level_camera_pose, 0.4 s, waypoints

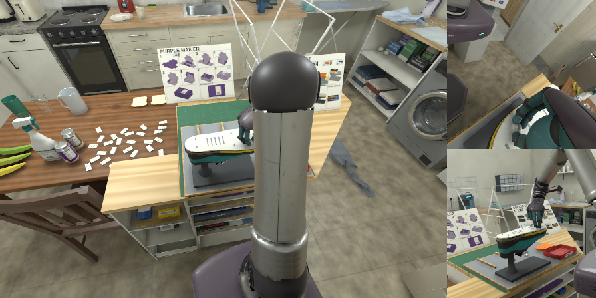R 96 524 494, 0 100 1, -85 1 -53, 9, tips 14 33 124, 24 57 125, 7 57 125, -10 43 56, -22 42 51. Base. Camera 753, 0 76 65, 100 0 0
R524631374500600501415501447009t500500500i500500500m500500500r500500500l500500500 B500500500

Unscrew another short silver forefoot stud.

R524631374500600500453500412000t501516495i497492498m499490495
